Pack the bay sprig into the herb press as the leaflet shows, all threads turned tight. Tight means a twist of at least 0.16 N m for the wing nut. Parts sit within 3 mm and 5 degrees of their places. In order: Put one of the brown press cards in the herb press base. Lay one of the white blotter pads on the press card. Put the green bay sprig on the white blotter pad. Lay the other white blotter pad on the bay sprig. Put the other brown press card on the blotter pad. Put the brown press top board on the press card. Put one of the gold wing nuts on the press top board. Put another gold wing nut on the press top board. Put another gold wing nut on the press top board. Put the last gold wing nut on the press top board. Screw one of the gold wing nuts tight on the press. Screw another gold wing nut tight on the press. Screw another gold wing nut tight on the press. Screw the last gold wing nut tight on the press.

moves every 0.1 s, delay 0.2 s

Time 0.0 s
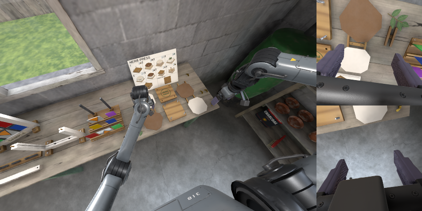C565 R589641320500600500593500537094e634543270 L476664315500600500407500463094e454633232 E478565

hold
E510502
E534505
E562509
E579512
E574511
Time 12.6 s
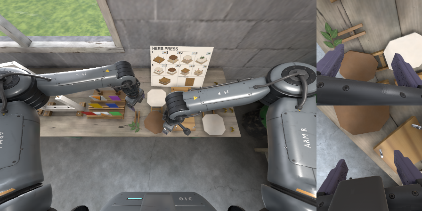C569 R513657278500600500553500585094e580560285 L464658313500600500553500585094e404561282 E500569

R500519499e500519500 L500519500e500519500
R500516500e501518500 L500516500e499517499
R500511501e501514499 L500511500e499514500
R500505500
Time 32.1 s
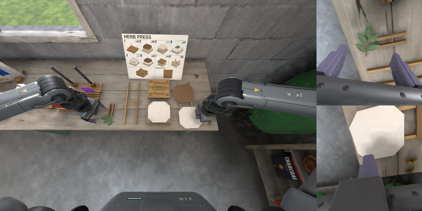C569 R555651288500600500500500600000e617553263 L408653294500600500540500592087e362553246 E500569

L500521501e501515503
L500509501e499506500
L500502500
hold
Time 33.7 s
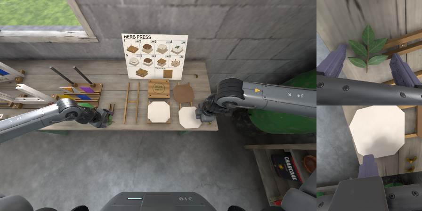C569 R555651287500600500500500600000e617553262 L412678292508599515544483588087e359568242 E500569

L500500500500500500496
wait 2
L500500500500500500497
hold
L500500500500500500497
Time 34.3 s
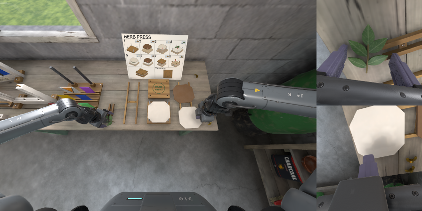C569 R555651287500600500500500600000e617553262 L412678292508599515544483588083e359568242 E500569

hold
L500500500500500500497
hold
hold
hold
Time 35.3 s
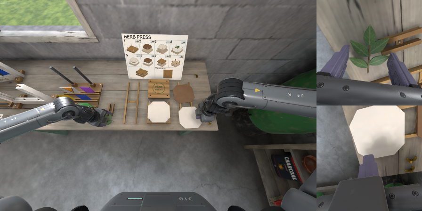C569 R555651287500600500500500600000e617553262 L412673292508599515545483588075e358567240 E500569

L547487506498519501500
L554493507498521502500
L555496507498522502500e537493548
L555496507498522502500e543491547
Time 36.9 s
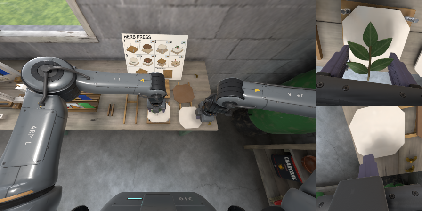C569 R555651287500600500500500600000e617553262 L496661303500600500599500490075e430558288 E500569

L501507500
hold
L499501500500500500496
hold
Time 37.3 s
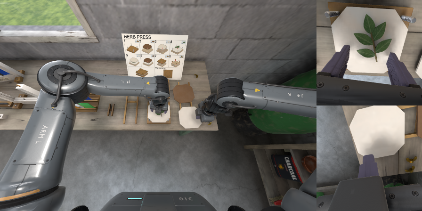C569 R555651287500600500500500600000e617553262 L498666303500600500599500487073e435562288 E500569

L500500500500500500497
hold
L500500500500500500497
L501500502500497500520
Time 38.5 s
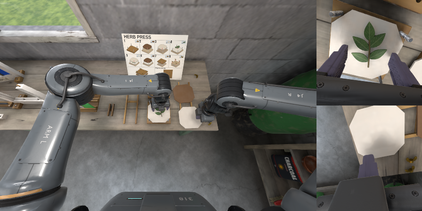C569 R555651287500600500500500600000e617553262 L500666307500600500599500512087e437565288 E500569

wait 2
L500508500
L500514500
L500514499501499500500
L500511499
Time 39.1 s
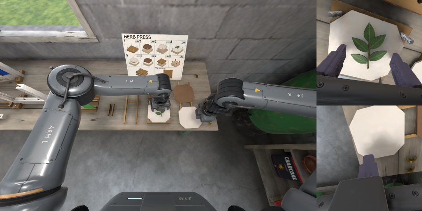C569 R555651288500600500500500600000e617553262 L500669307500600500599500512087e437565288 E500569

L500507500500500500500
hold
hold
L500500500500500500497
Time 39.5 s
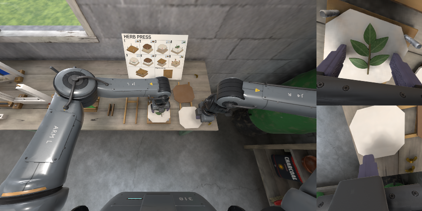C569 R555651287500600500500500600000e617553262 L500672307500600500599500513087e438569288 E500569

L500500500500500500496
hold
hold
L500500500500500500497
hold
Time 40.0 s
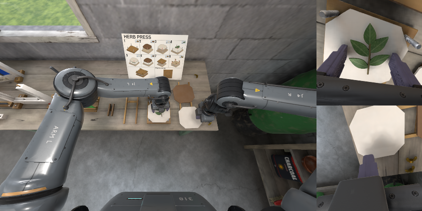C569 R555651287500600500500500600000e617553262 L500672307500600500599500513083e438569288 E500569

L500500500500500500497
hold
L500500500500500500497
hold
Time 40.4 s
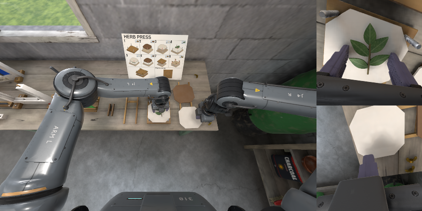C569 R555651287500600500500500600000e617553262 L500672307500600500599500513075e438569288 E500569

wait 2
L499496499500503500500
L498494497500506500500
L497495495500509500500
L496498494500512500500
L497499494500512500500
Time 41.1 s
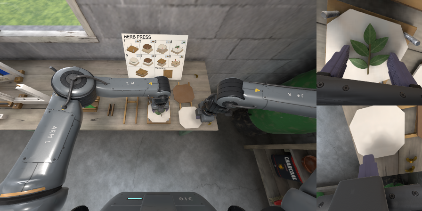C569 R555651287500600500500500600000e617553262 L500671306500600500600500508075e437567288 E500569

L497500495500510500500
L498500497500507500500
L499500498500505500500
hold
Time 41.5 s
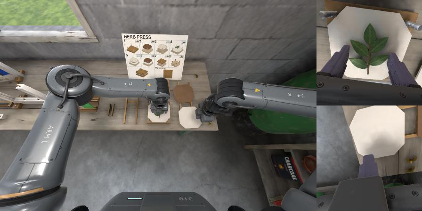C569 R555651287500600500500500600000e617553262 L499670304500600500600500493075e436566288 E500569

hold
hold
L499503500
L499507499
hold
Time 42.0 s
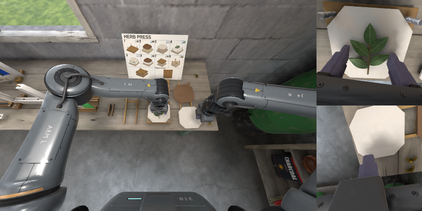C569 R555651287500600500500500600000e617553262 L498670303500600500599500487075e435565288 E500569

hold
hold
L500500500500500500512
L500500500
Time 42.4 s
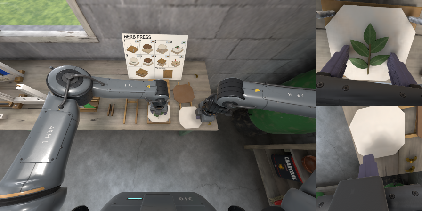C569 R555651287500600500500500600000e617553262 L498672303500600500599500487075e435566288 E500569

hold
hold
L500498500
L500486500
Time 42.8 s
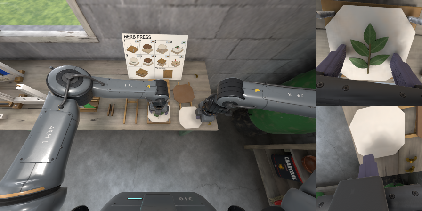C569 R555651287500600500500500600000e617553262 L498672303500600500599500487087e435566288 E500569

R499501500 L499473500500497500500e494482500
R493504500 L495471496500487500500e491481499
R485509499500499500500 L491477490500474500500e484491499
R477514499 L486488485499460500500e478503499
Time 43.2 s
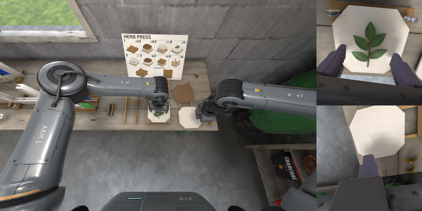C569 R555651287500600500500500600000e617553263 L498664303500600500600500492087e434562288 E500569

R473517499500499500500 L482497482499451500460e476511498
R471518499 L481500480500447500460e480501497
R471517498500499500500 L482500480500445500460e481499497
R471517498 L482500481500445500500e482498497
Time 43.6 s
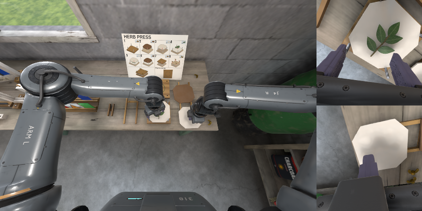C569 R545657287500600500499500600000e610556270 L491660296500600500585500552087e425562288 E500569

R471517500500499501500 L482500481499447500460e485497496
R476516499500498500500 L484501484499455500460e485502497
R482511499 L489500487500465500460e488505497
R490506500 L495500494500480500460
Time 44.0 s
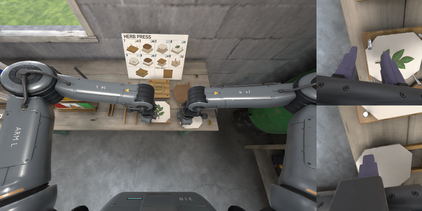C569 R532664287500600499497501600000e598560278 L483659287500600500522500598047e417560286 E500569

R498503499 L498501497499493500460
L501499500500499500465
hold
hold
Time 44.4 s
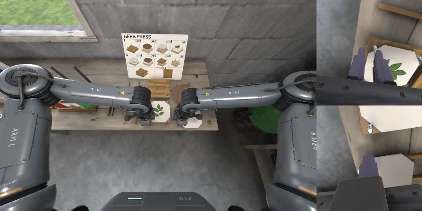C569 R528667286501600500496500600000e592563281 L481659285500600500496500600013e413562286 E500569

hold
hold
L500500500 B500499500
B500490500
B500476500
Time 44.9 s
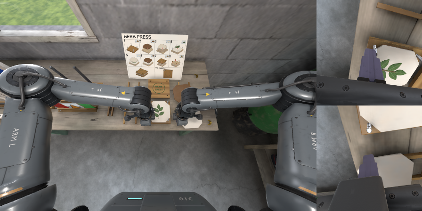C569 R528667286500600500497500600000e592563280 L481659285500600500496500600000e414562286 E500569

B500462500
B500455500
B500457500
B500468500
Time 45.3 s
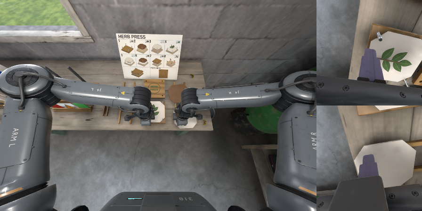C569 R528667286501600500497500600000e590563281 L481659285500600500496500600000e411562286 E500569

B500484500
B502491500
B508483500
B514468500
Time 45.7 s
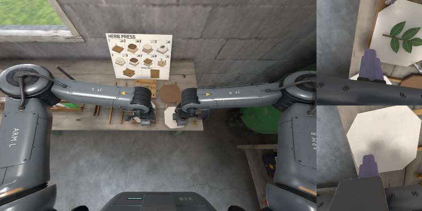C569 R529667287501600500497500600000e592563280 L481659285500600500496500600000e413562286 E500569

B518458499
B519456499
B515463500
R497500499500500501500 B509477500
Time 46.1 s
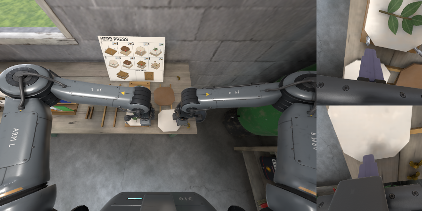C569 R529667287501600500497500600000e589563279 L481659285500600500496500600000e411562284 E500569

hold
hold
hold
hold
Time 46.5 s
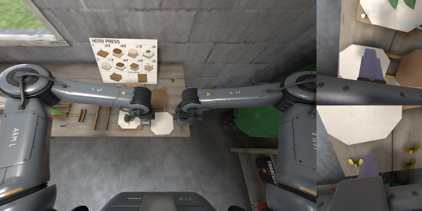C569 R529667287500600500497500600000e593563280 L481659285500600500496500600000e413562285 E500569

hold
hold
hold
L500508500
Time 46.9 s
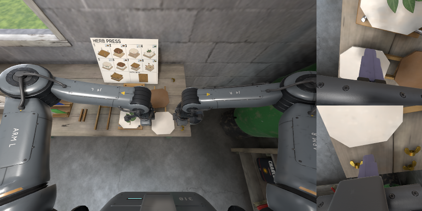C569 R528667286500600500497500600000e593563280 L481659285500600500496500600000e414562286 E500569

L501515500
R500500501 L500516500
R500500501 L500513500
L500508501
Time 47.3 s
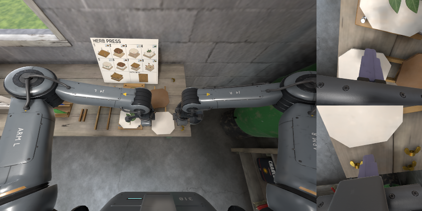C569 R528667286500600500497500600000e593563280 L481664285500600500496500600000e414564286 E500569

L500505501
hold
hold
hold
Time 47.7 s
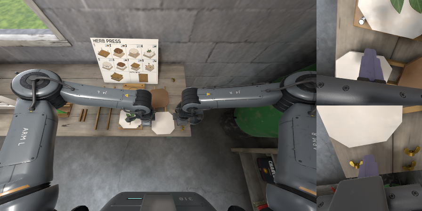C569 R528667287500600500497500600000e593563280 L481667285500600500496500600000e415567286 E500569

R498513500 L501512499
R497525499 L502524498
R498524498 L501523498
R499516500 L501516500
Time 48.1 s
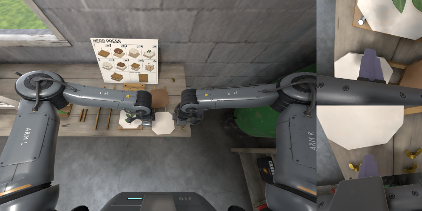C569 R528671287500600500496500600000e592565280 L481671285500600500496500600000e415568286 E500569

R497508501 L504508501
R494502500 L506502500
R495500499 L505500500
hold
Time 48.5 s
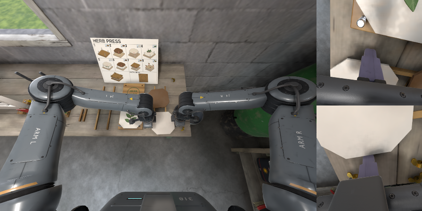C569 R527677287500600500497500600000e590570281 L482677285500600500496500600000e417574286 E500569

hold
R496490500 L503490500
R496479500 L503479500e498484501
R494468501 L501468501
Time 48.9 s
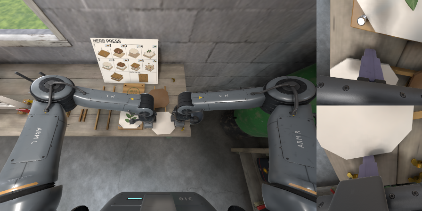C569 R527676286501600500497500600000e589570282 L482676285499600500496500600000e418574286 E500569

R490463501e499476500 L497463502e496487500
R476469503e485480505 L483469504499501499500e475479495
R461479505e469490510 L469479506e465479489
R449488507500501502500e460496512 L456488509e457485484
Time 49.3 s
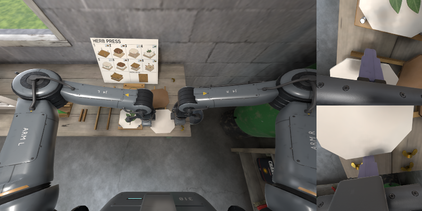C569 R525665287501600500497500600000e590562282 L481665285498600501496499600000e415567286 E500569

R446496506 L454496509500501498500
R446499506500501501500 L453499509
R445499507 L452499508500501499500
R444499508500501502500e450501502 L452499509500502499500
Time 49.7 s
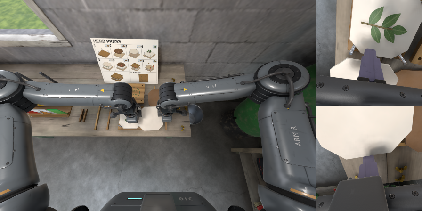C569 R505660290501600500498500600000e574560286 L461660289499600500498500600000e398560280 E500569

R445499507e448491498 L453499509
R450499506501501502500e451491495 L457499509
R456499505e460500494 L464500507
R471502503 L479503505
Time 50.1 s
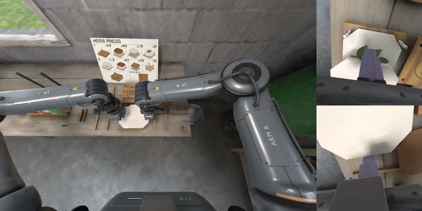C569 R483659293501600500499500600000e551559287 L439659293499600500500500600000e380559268 E500569

R485505501 L493505502
R493504500 L501504501
R494502500 L502503501500501499500
R494501500 L502501501
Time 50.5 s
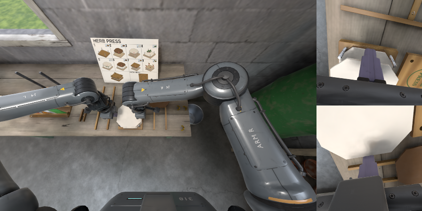C569 R474661295501600500500500600000e539561286 L430661294499600499500501600000e373560262 E500569

hold
hold
hold
R496500500 L503500501
R496502500 L503502501
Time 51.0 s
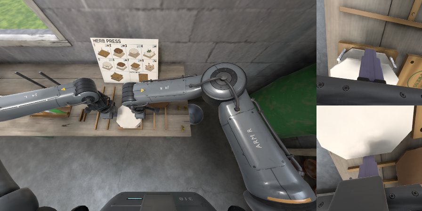C569 R473662295501600500500500600000e539561285 L429661295498600499500501600000e373560262 E500569

R496504500500501501500 L503505500
R496507499 L504507500
R496512499 L504512500
R496517499 L504517500
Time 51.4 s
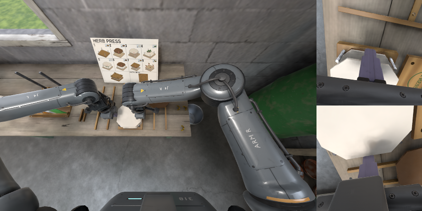C569 R473663295501600500501500600000e538562285 L429663295498600499500501600000e373561262 E500569

R496516499 L504516500
R496512499 L504512500e502503503
R496506500 L504506500
L504501501
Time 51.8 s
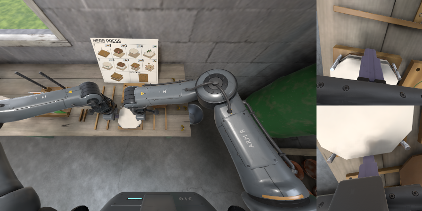C569 R473670295501600500501500600000e537566285 L429670295498600499500501600000e374564263 E500569

hold
hold
R500499500 L500499500
R503496500500499502500 L498497500
R506485502500498501500 L499485501501499499500
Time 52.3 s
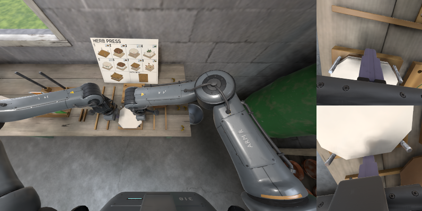C569 R473671295501600501501499600000e537567285 L429671295498600499500501600000e375564264 E500569

R508474507500497500500 L505474502501497499500
R517473521500491500500e517475503 L519473505500491499500
R526479533500484500500 L533480508499484500500
R534487541500481500500 L545487511500481500500
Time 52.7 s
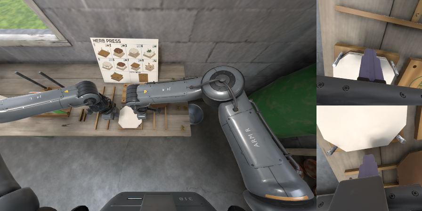C569 R475665296500600501498499600000e541563286 L429665295500600500498500600000e373562262 E500569

R536494543499479500500 L548494511500479500500e536500529
R535499543500478500500 L547498510500478500500e540501528
R534500544500479500500 L547500510500478500500e539504525
R535502544500479500500 L548502511500479500500e541506523
